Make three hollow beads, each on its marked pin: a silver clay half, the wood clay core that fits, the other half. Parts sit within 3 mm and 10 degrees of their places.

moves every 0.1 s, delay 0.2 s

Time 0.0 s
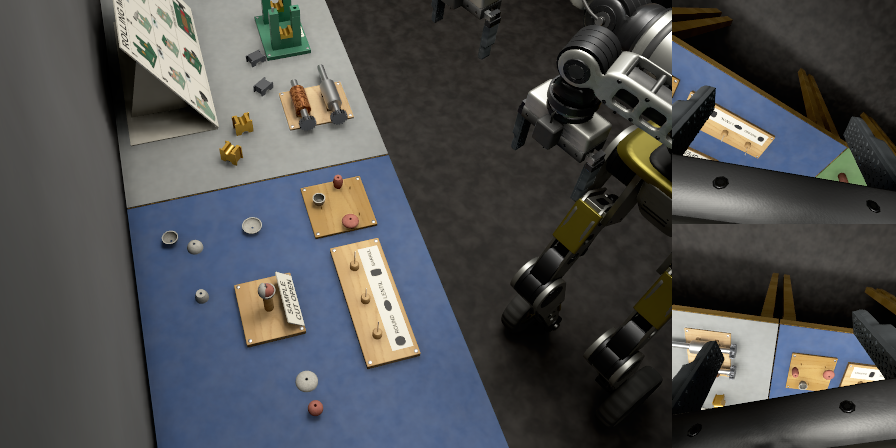C555 R558713498500600500559500419110e590676560 L580708418500600500559500419110e638669377

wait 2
R500501500499501500500
R499502500498503499500
R498504500497506499500
R498505500496508498500e502506504
R498506500495510498500e503508506
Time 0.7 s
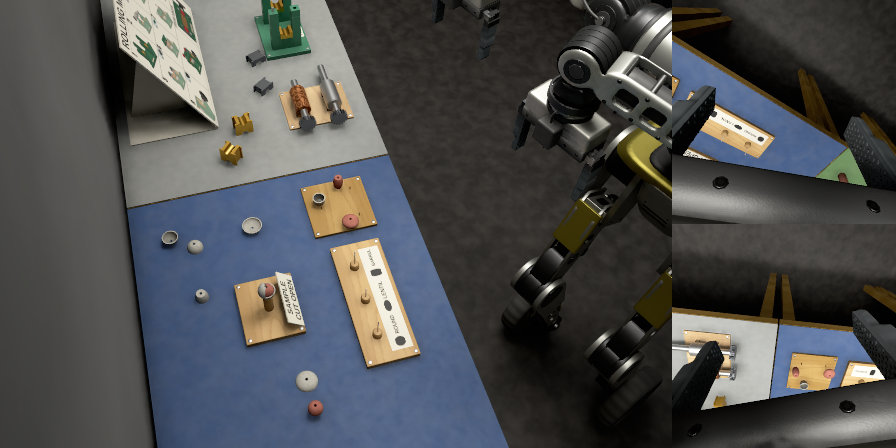C555 R557715498501600497553497415110e590678561 L580708418500600500559500419110e638669377

R498507499494512497500e501512506
R498509498493513496500e500515507
R497511496492514495500
R497512494491516494500e498520506
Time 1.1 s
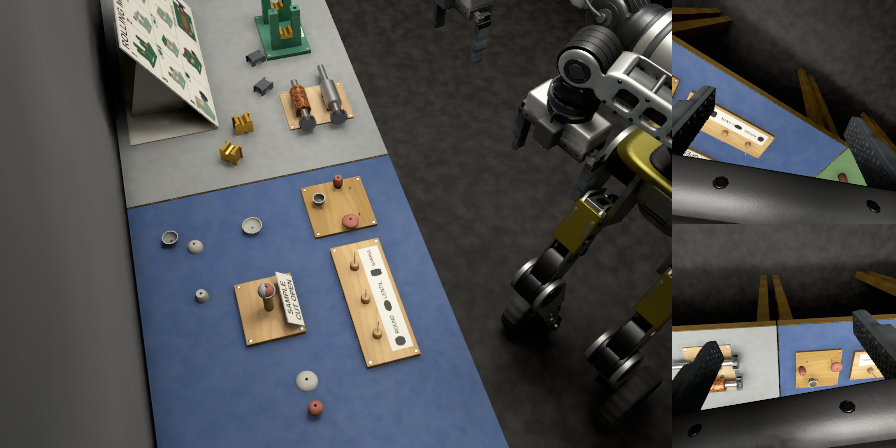C555 R556718498505599487537486408110e590682564 L580708418500600500559500419110e638670377

R497513491491517493500e497521505
R497513488491517492500e495522503
R497513485491517490500e493522501
R498513482492517489500e491522499
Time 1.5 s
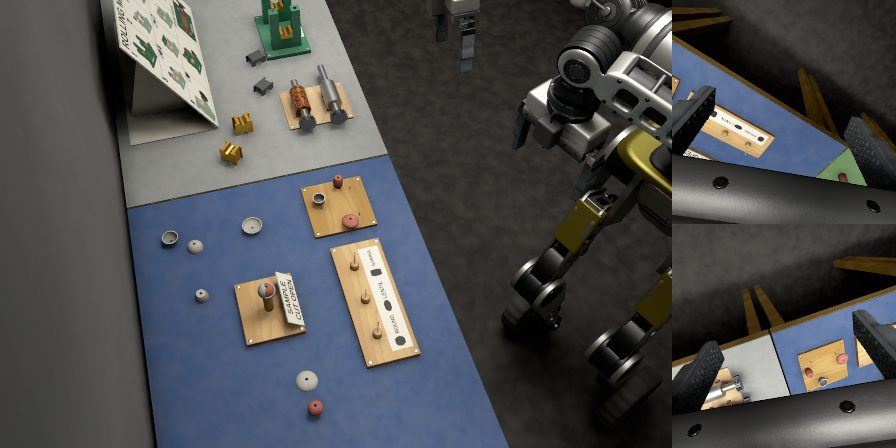C555 R555723494509596474515473405110e589691566 L580708418500600500559500419110e638669377

R499513478492516489500e489520496
R500512475493516488500e487521495
R502510472494515487500e484519492
R503509469495514487500e484516489
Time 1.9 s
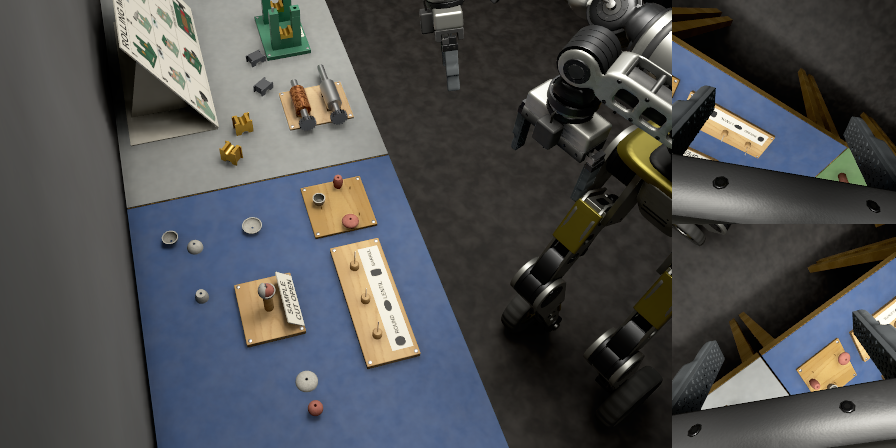C555 R555729484518589458483461410110e584700564 L580708418500600500559500419110e638669377

R504509467497513487500e483514487
R505508467499513487500e482510485 Le501499500
R507506467500512487500e481506483
R508503465501512487500e481501481 Le500499501
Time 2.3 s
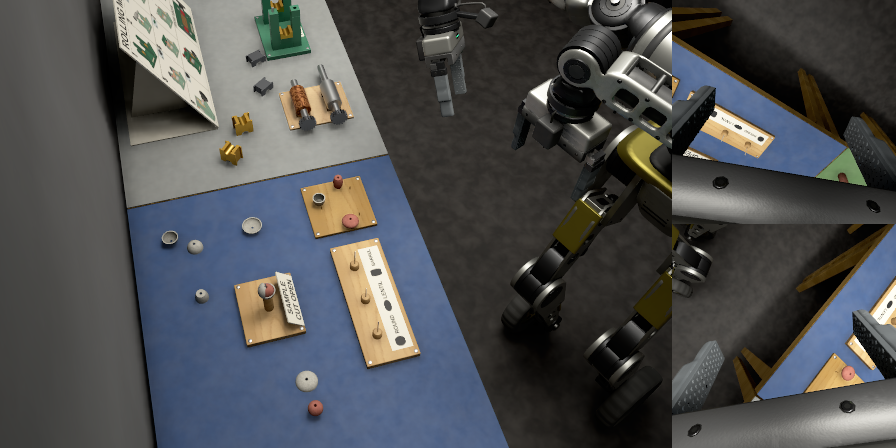C555 R556732472524584451462462416110e577706559 L580708418500600500559500419110e638669377

R508504467503512488500e482497481
R507503471505511491500e484493482 Le499502500
R508504474506511492500e486490481
R506503477507511493500e488488482
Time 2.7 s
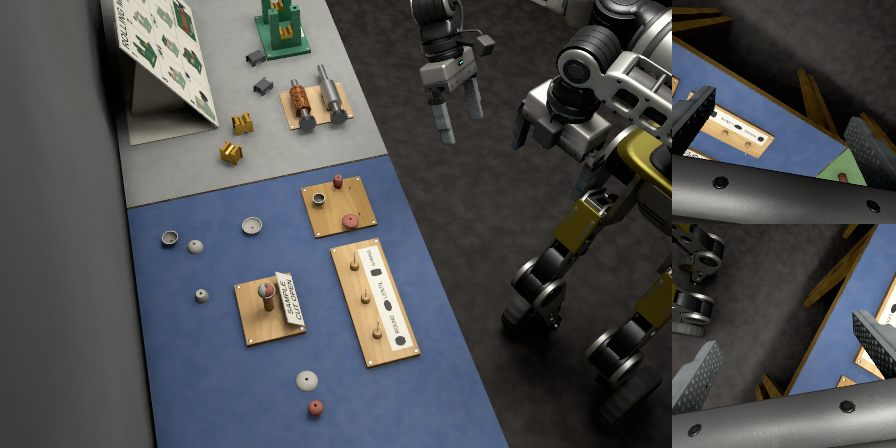C555 R559734458530581450442474423110e569705551 L580708418500600500559500419110e638669377

R505503480507511494500e489486482
R504503483507512495500e492483485
R503503486507512496500e494481486
R501503489507511497500e495482486
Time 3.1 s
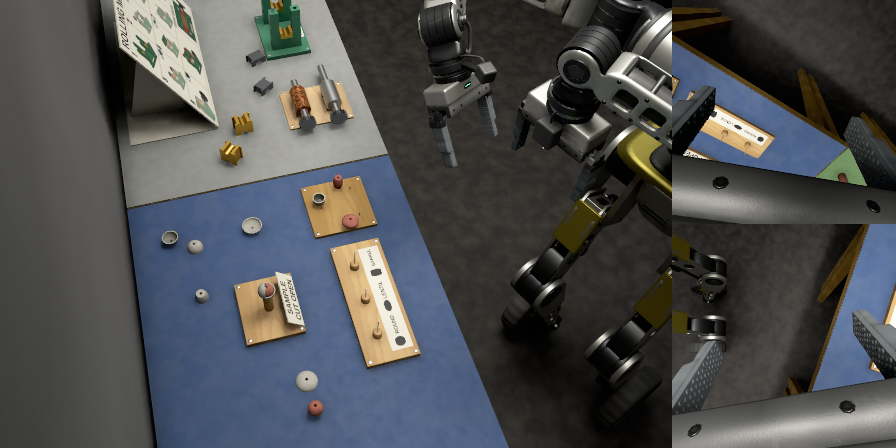C555 R561735449529584453428487432110e564699544 L580708418500600500559500419110e638669377

R499502491507511498500e497482489
R498502493507510499500e498482490
R497502495506509500500e499484492
R496502497505509500500e500487494
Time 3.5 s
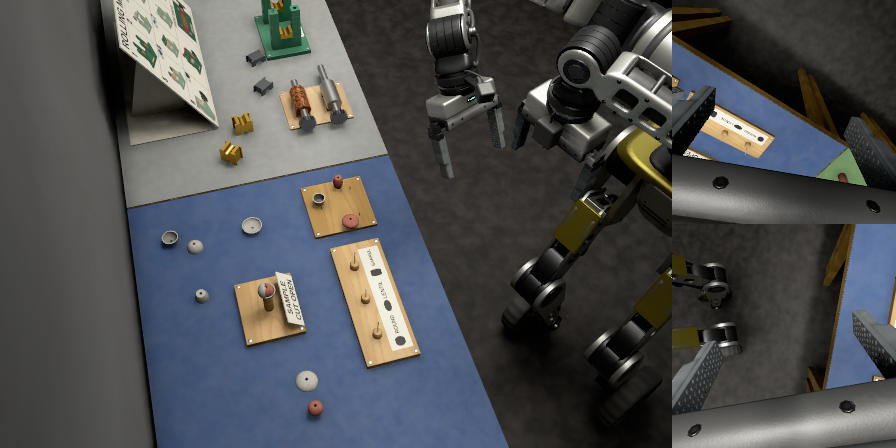C555 R561736445525587458418496443110e563692539 L580708418500600500559500419110e638670377

R496501498504508500500e501488495
R497500499503507501500e502489497
R497500500502505501500
R498500500502503500500
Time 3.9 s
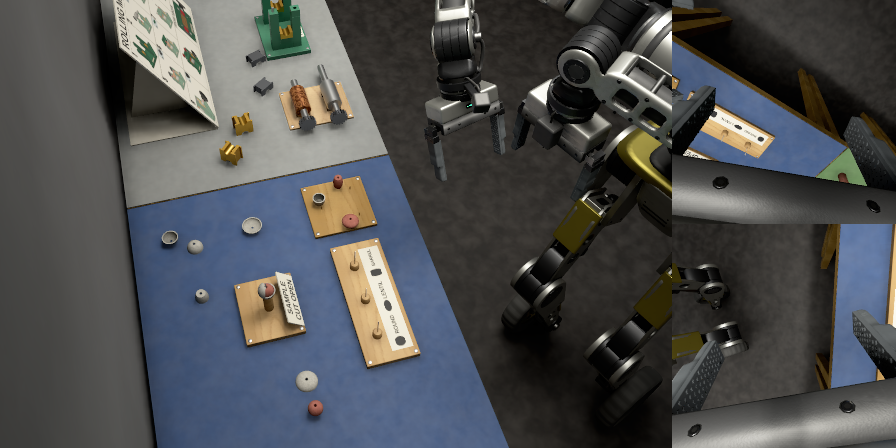C555 R559736444520590461411499454110e563686536 L580708418500600500559500419110e638670377

hold
hold
hold
B501500499
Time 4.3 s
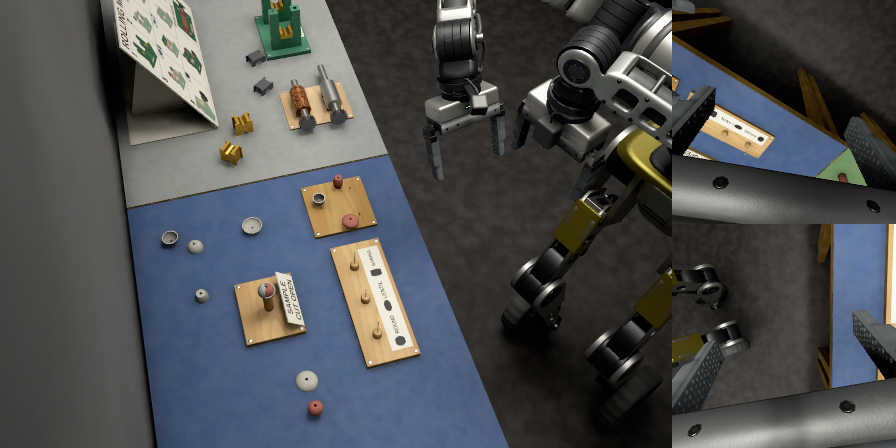C555 R559736444519591462410500456110e563685536 L580708418500600500559500419110e638670377

B508500495
B519500488
B531499481
B542499474
R498501501500501500500 B551499468
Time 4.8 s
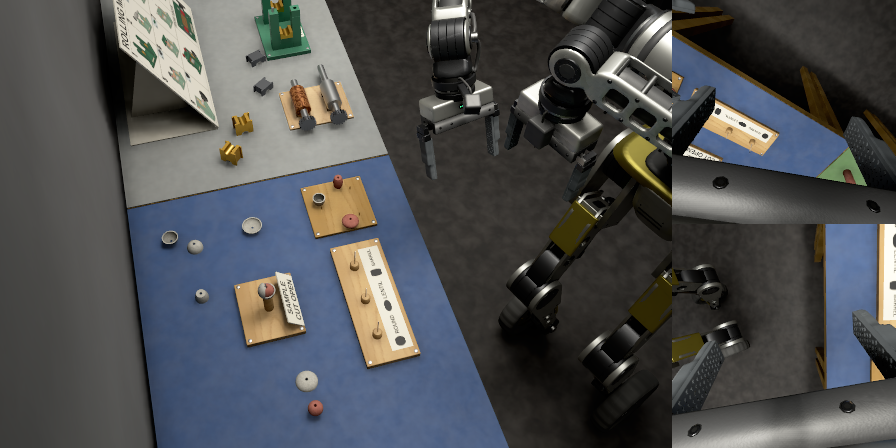C555 R551736443517591461408500460110e559685535 L571708416500600500555500417110e629669374

B558498463
B563498460
L499500501 B566497458
B567497457
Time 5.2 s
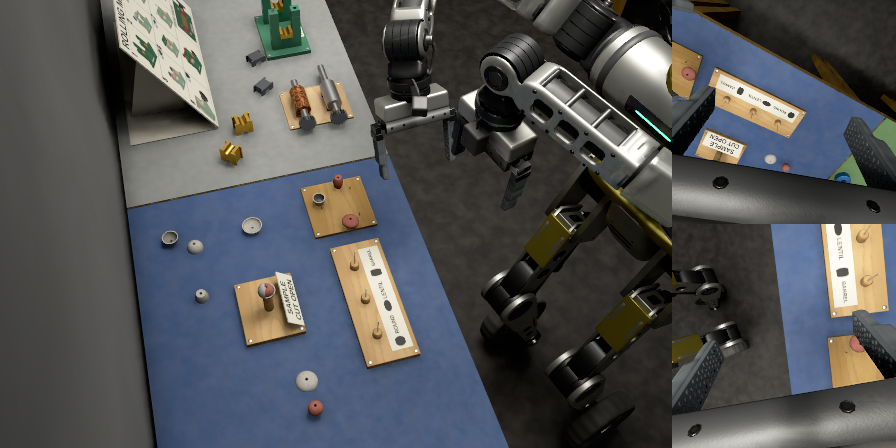C555 R531736443513591460405500470110e547686534 L548708414500600500547500412110e600669366

B566497458
B562498460
B555498464
B547499469
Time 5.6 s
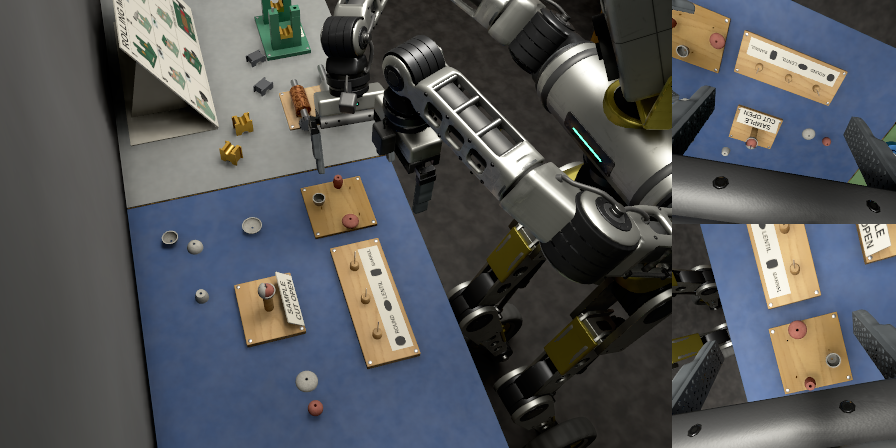C555 R505737446508591458402500482110e533686533 L519708415500600500536500407110e564669361

B538499476
L501500500 B528499482
R501499499 B516500490
hold
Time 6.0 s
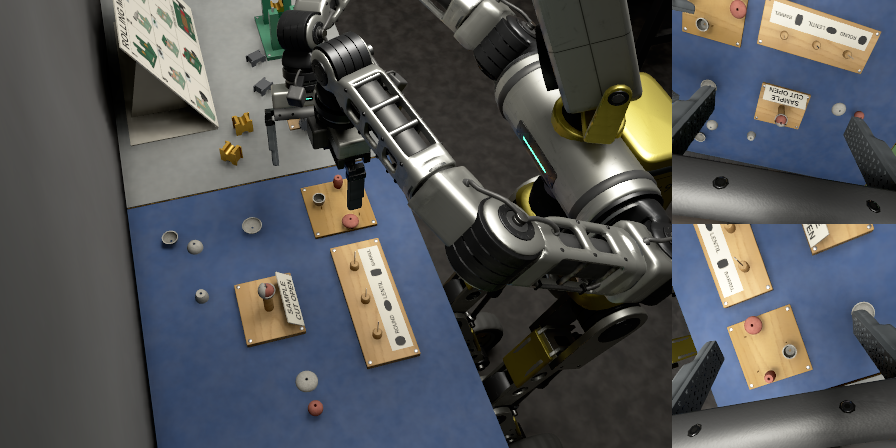C555 R489737449505591458401500490110e524686534 L500709417500600500528500404110e542669360

hold
hold
hold
hold
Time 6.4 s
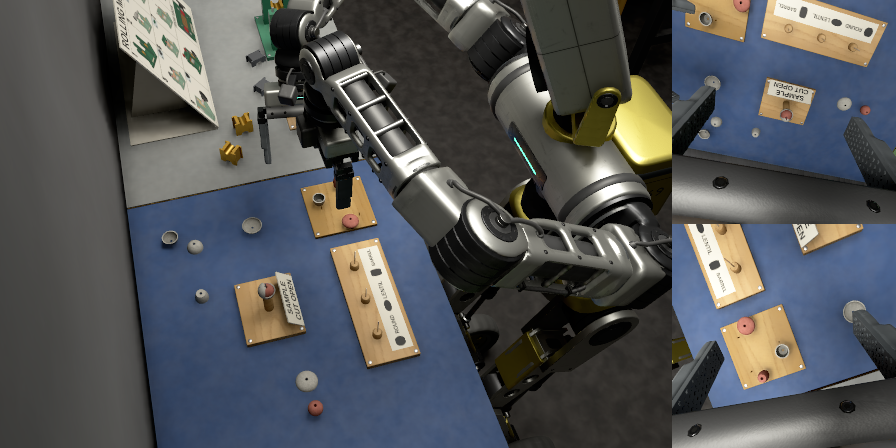C555 R489736449504591458401500490110e524685534 L500708417500600500528500404110e540670359

hold
hold
R501505502500500500460 L500504494500499500460
R503512504500501500460 L499510487501496500460
R506523507500503500460 L498519477502487502460
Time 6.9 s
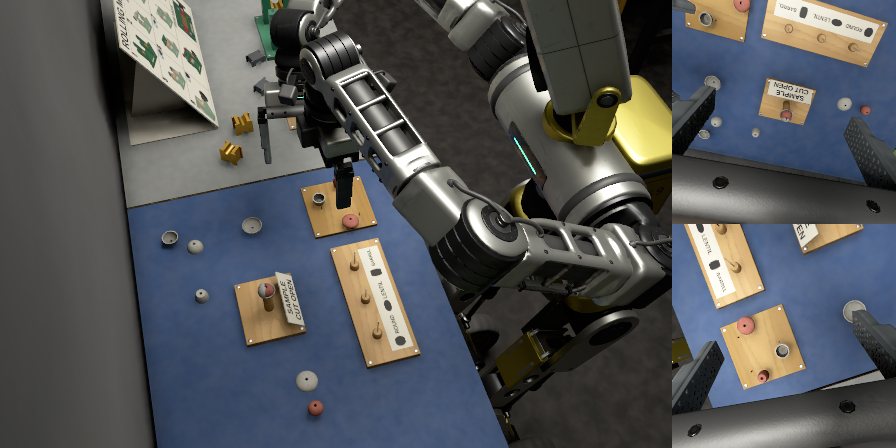C555 R489737449504591458401500490110e524686534 L500708417500600500528500404110e540670359

R508532510500505500460 L497525470504478503460
R509540512500507500461 L497529466505470504464
R509544513500508500500 L496530465507465503500
R507542511500508500500 L496530465508463503500
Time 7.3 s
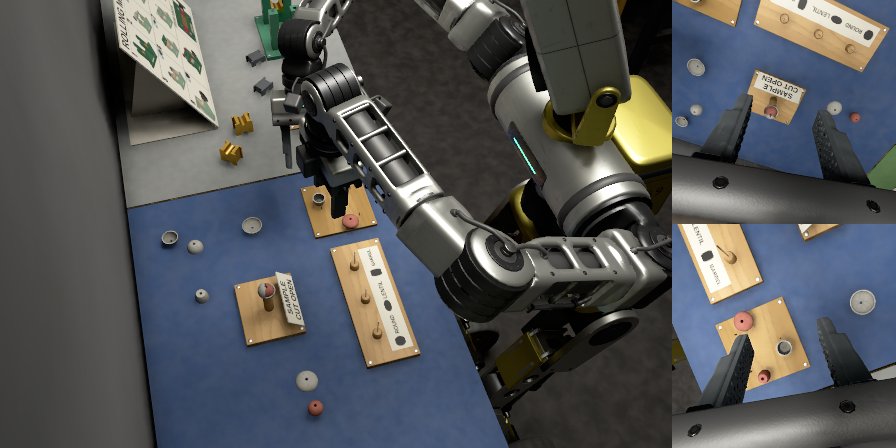C555 R491747452502591458400500495031e527692539 L499717407496600504549505413032e543674344

R505538507500507500500e504518506 L496531465509463502500e520512464
R503528504e501515503 L495531465509463501500
R501517502500502500500e499510500 L495531465510463501500
R500507501 L495532465511463500500
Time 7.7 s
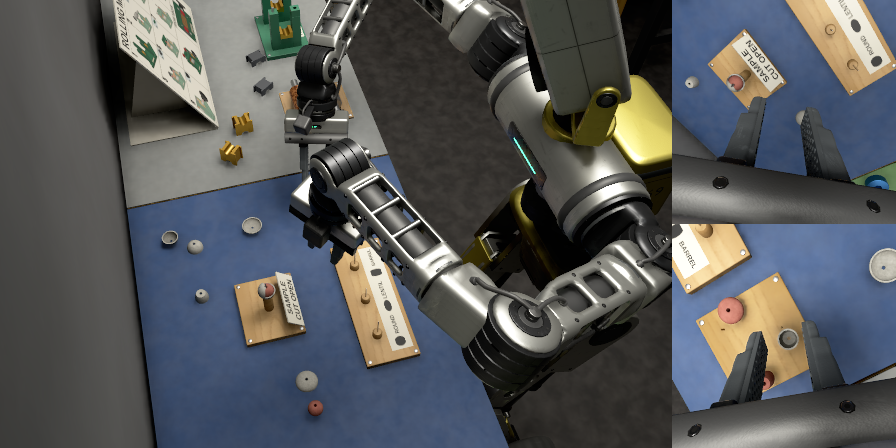C555 R494765456498590458400500506031e529699542 L497730392489599512586516452032e551680329

R500503500 L495532464511464500500
L495532465512464499500
L495533466513465498500
R500499500 L495534466514465497500
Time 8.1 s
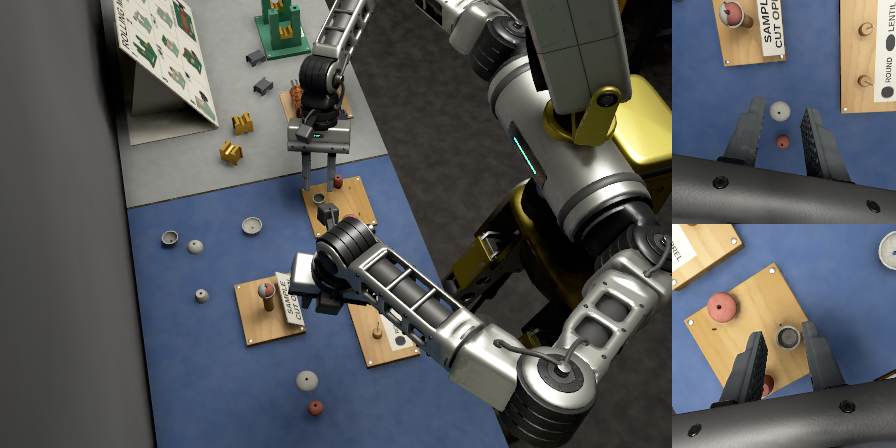C555 R494768456497590457400500507031e529700542 L494744377480596519598519506032e560688317

L496535466514466497500
L496535468513469497500
L497535472511474497500
L498529481507484498500
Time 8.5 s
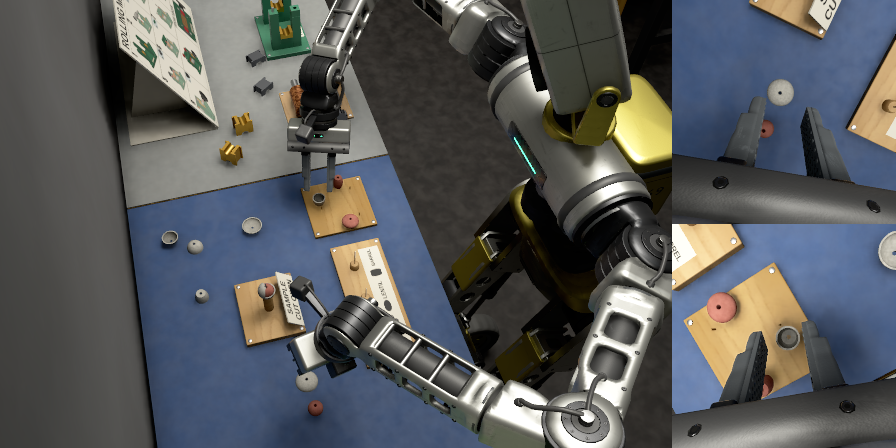C555 R494767456497590458400500507031e529700542 L492761361472592527579506560032e569698309

L499520490503493499500
L500509496
L500503499
hold
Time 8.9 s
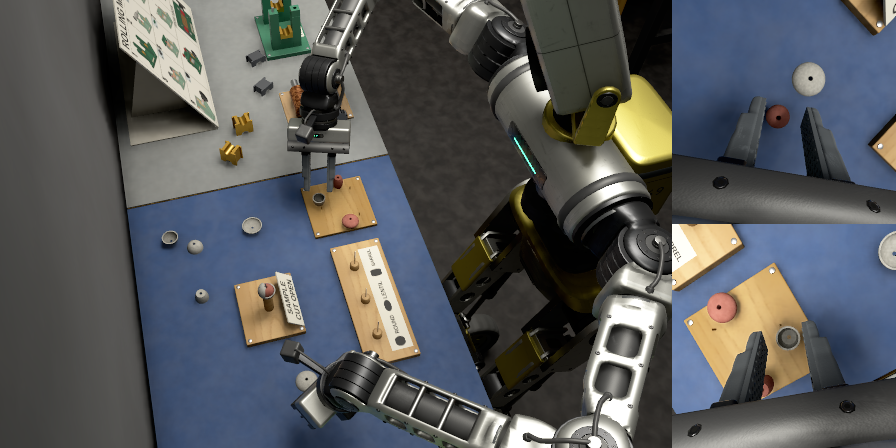C555 R494767456497590458400500507031e529700542 L491769355470591529569500572032e571702308

hold
R500507499
R500513498
R500517498
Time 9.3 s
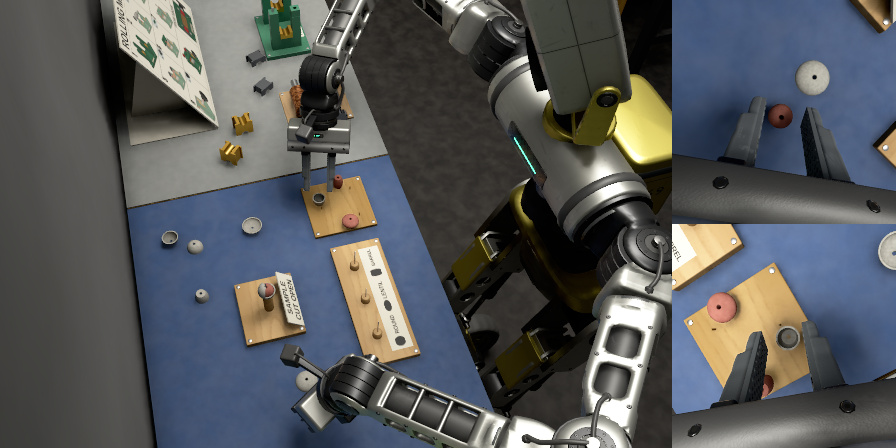C555 R494768456497590457400500507031e528700541 L492770355470591529569500572032e571702308

R500516499
R500512500
R500507500
hold
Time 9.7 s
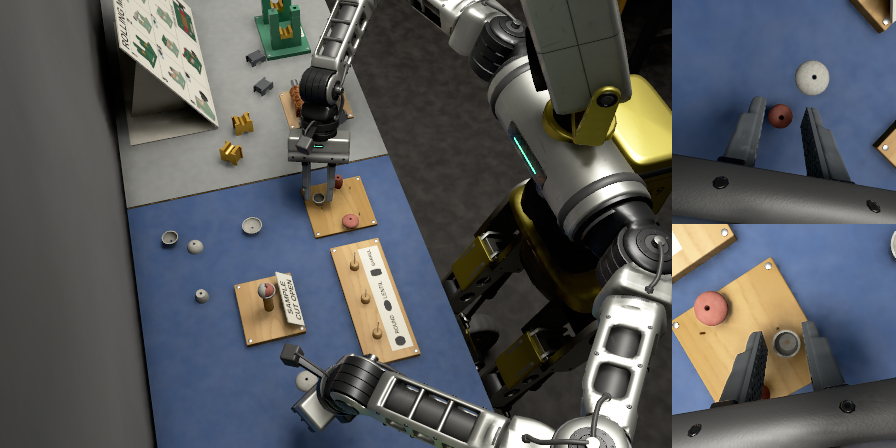C555 R494775456497590458400500507031e527702540 L492770355470591529569500572032e571702308

R500501500
R500500500500500500497
R500500500500500500496
hold
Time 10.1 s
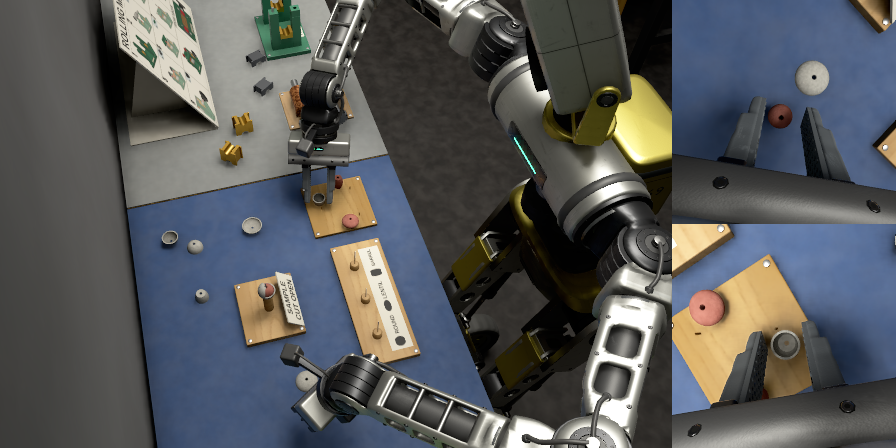C555 R494776456497590458400500507027e526702540 L492770355470591529569500572032e571702308

R500500500500500500497
hold
R500500500500500500497
hold
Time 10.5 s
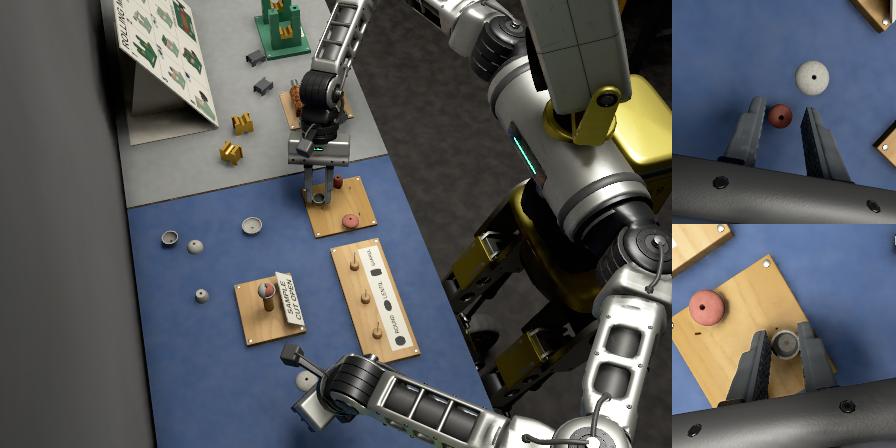C555 R494776456497590458400500507023e526702540 L492770355470591529569500572032e571702308

hold
R500499500
R500493500
R501484499
R503472493
R507464484
R513466470e486481485
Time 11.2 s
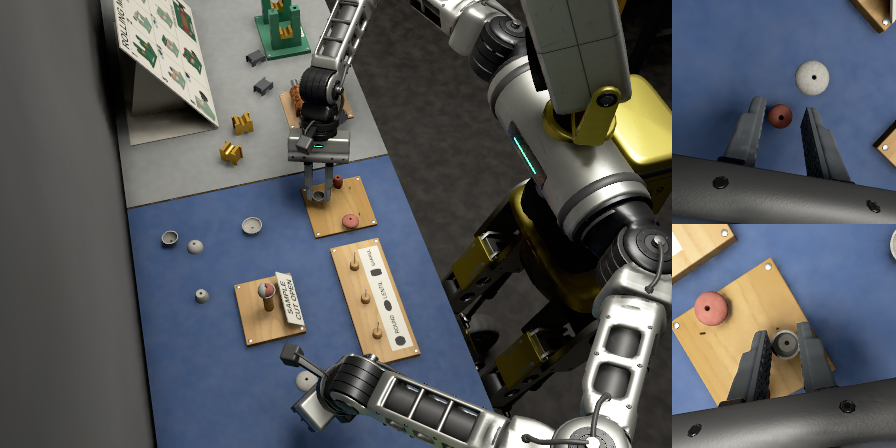C555 R495771455497590458400500507023e527701541 L491770355470591529569500572032e571702308

R518474458 L500500500e500498500
R521485452 Le500497500
R522493450
R522501452
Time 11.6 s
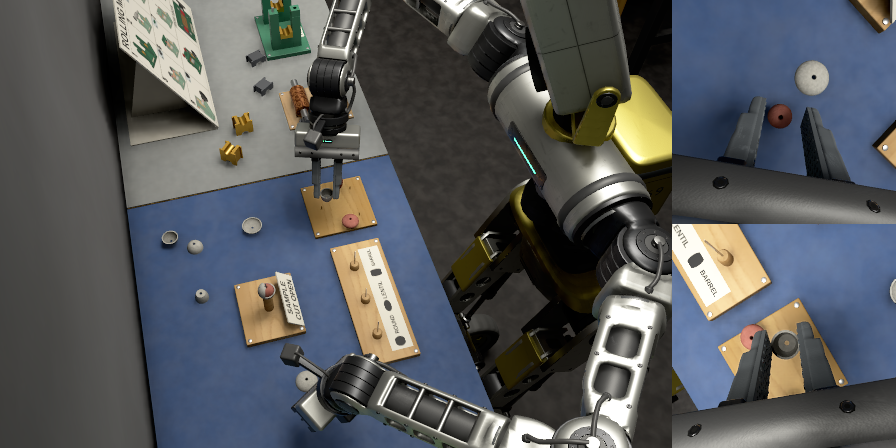C555 R501758439497591458400500507023e518691531 L492770355470591529569500572032e571702308

R520504456
R515506468
R509506480
R504504491
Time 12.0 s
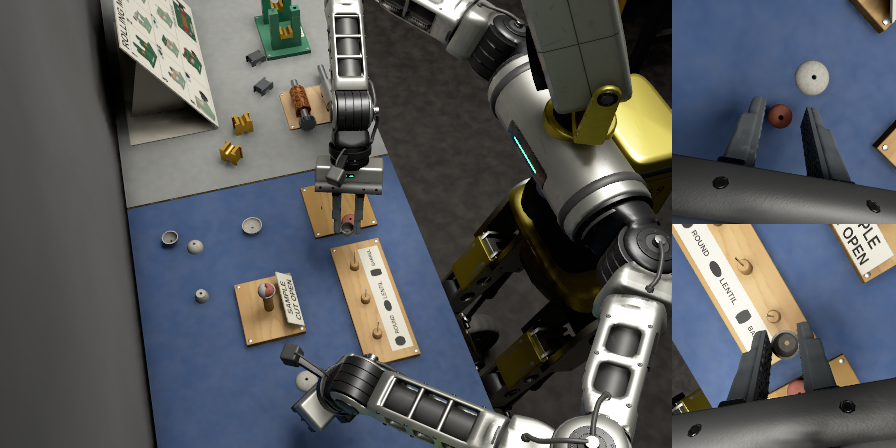C555 R509758422497591458400500507023e507688513 L492770355470591529569500572032e571702308

hold
hold
hold
R500502501
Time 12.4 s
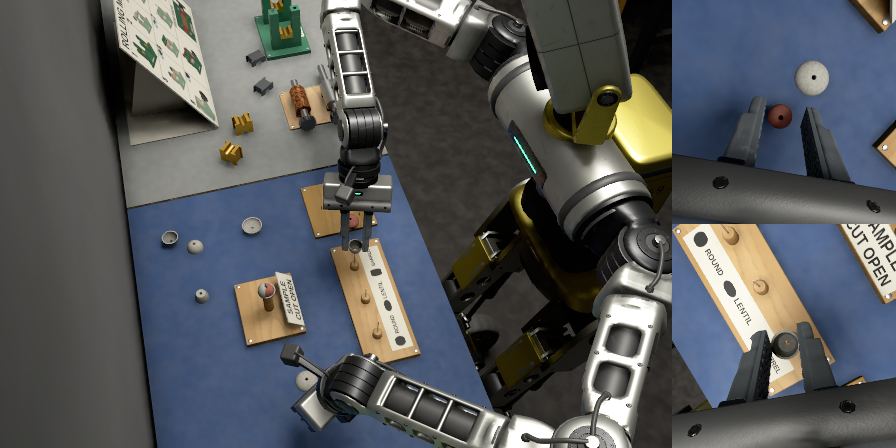C555 R510760418497590458400500507023e506688510 L492770355470591529569500572032e571702308

R500504501
R500506500
R500508500
R500510500
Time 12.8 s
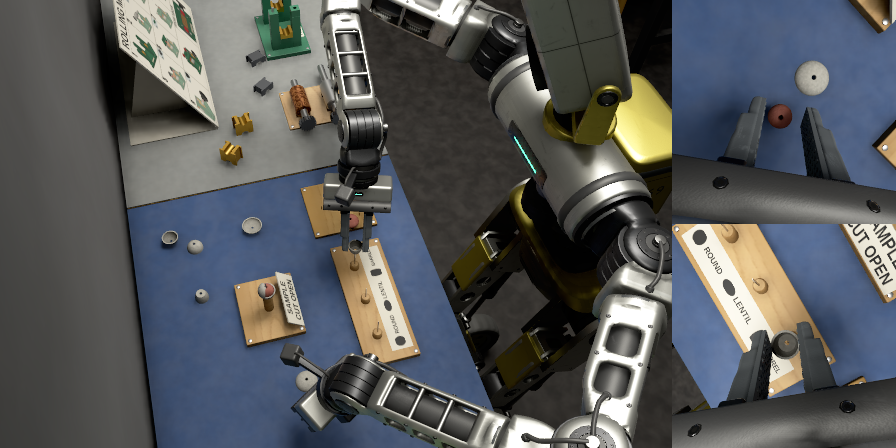C555 R510761418497590457400500507023e506689510 L492770355470591529569500572032e571702308

R500512501
R500513500
R500513500
R500513500
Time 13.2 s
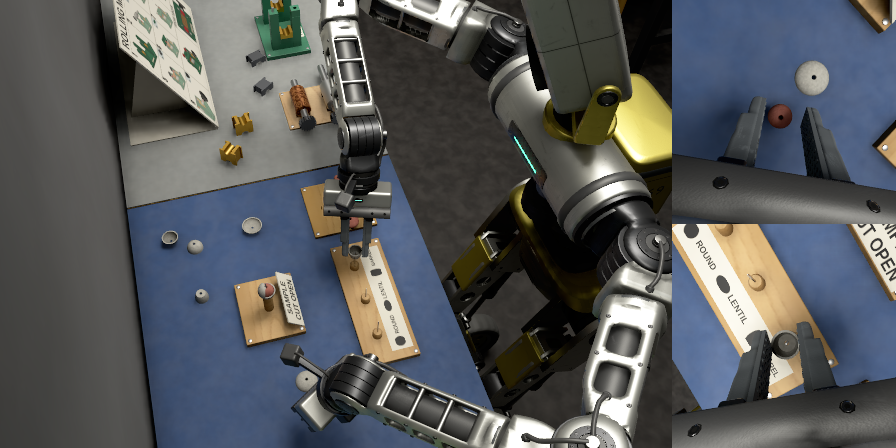C555 R510767418497590457400500507023e505691509 L492770355470591529569500572032e571702308

R500512500
R500508500e499501497
R499504500
hold
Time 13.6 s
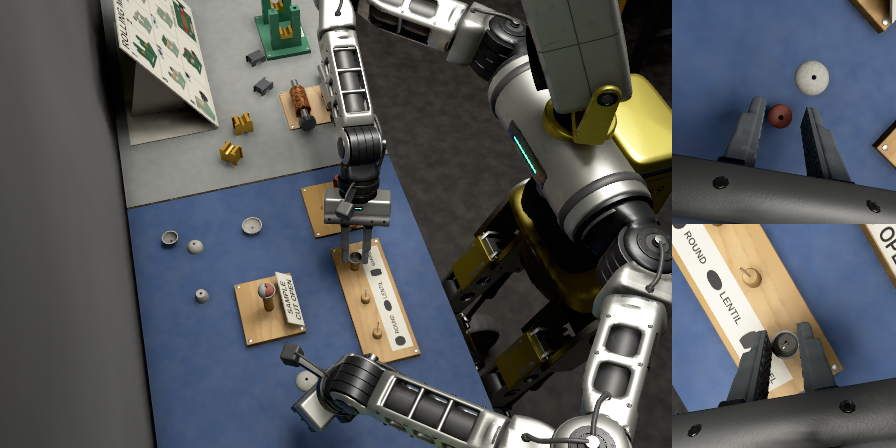C555 R510771418497590458400500507023e504694508 L491770355470591529569500572032e571702308

hold
hold
R500500500501500500512
hold
R500500500500500500500
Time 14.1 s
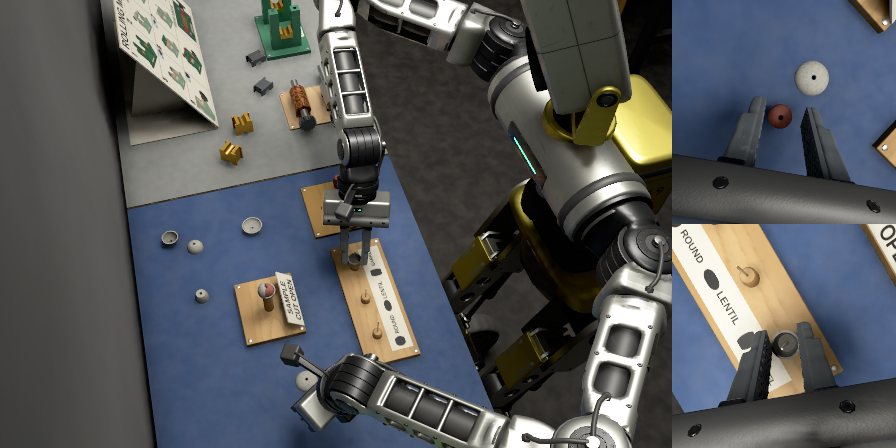C555 R510771418497591458400500507023e504693508 L492770355470591529569500572032e571702308

hold
R501499500
R500494500
R500487501
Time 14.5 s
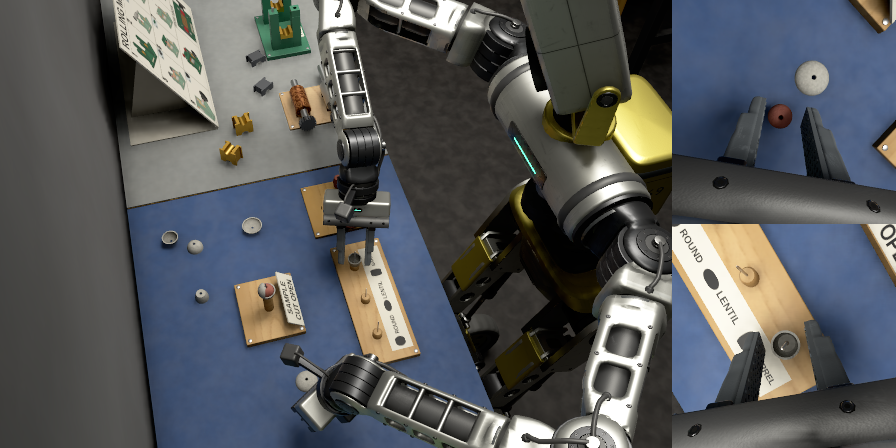C555 R510771419497591458400500507035e504693508 L492770355470591529569500572032e571702308

R499482505
R498480511500499500497
R496484526501497500500
R494489540502495500500
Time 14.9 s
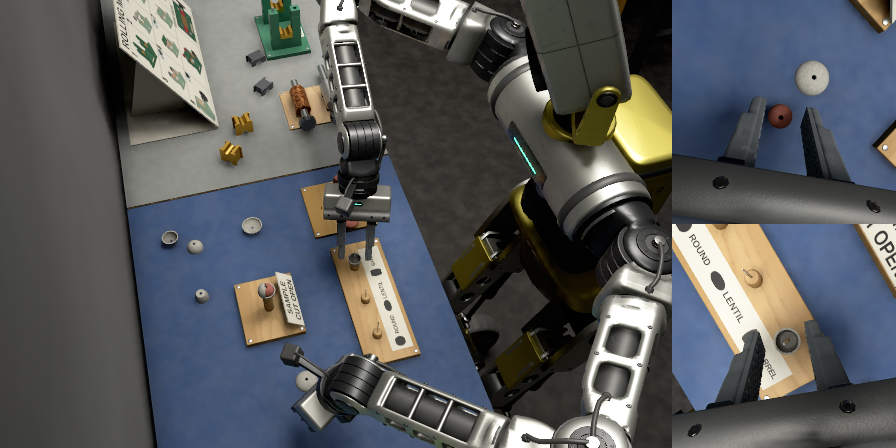C555 R510766420497591458400500507035e506690512 L492770355470591529569500572032e571702308

R493494550503495500497
R492498553503494500500e533509545
R492502554504494500497e536512544
R492505553504494500500e536516538
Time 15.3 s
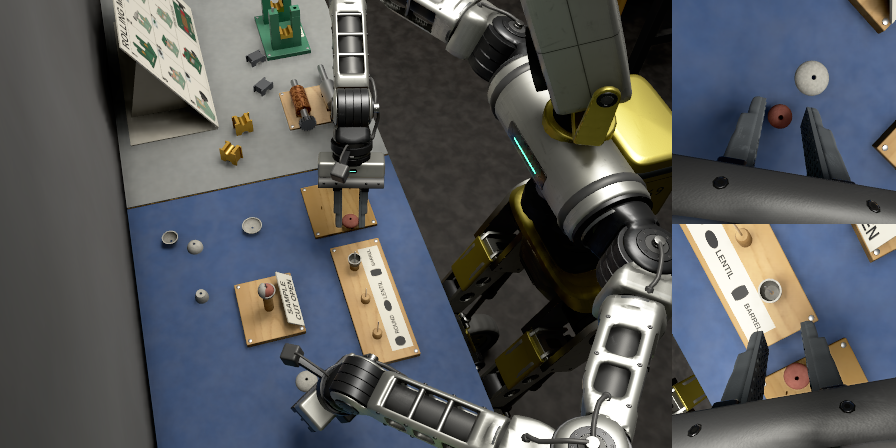C555 R508761437499592460400499500029e518693531 L491770355470591529569500572032e571702308

R492509550504494500500e533518530
R493512544503495500500e530517524
R495512532502497500500e522515516
R497509520e513512508
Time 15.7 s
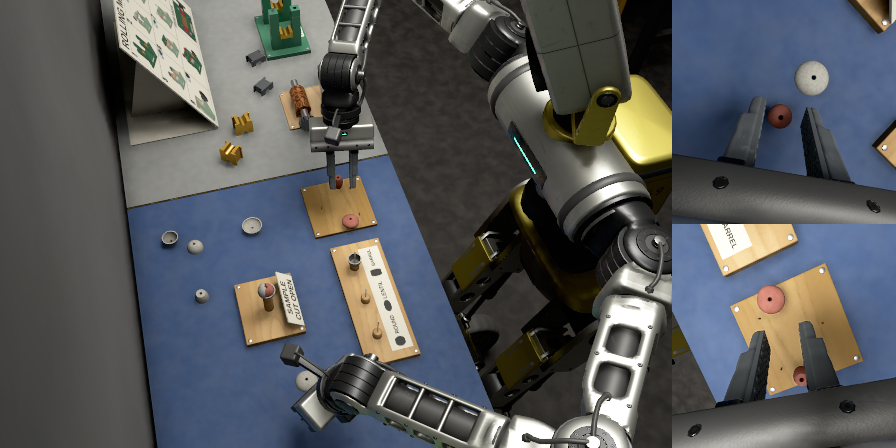C555 R505764461503594465400500491026e533700545 L492770355470591529569500572032e571702308

R498505509501499500500
hold
hold
hold
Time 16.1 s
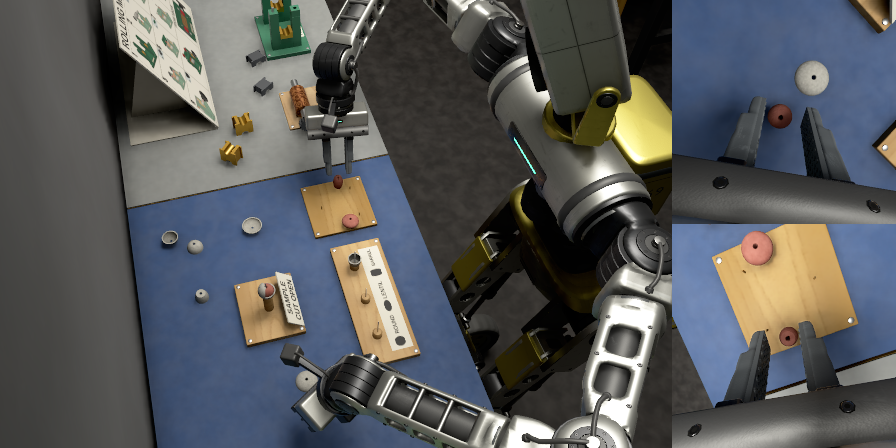C555 R504767466504594466401500489026e537703547 L492770355470591529569500572032e571702308

R500507499
R500514498
R500518498
R500517498
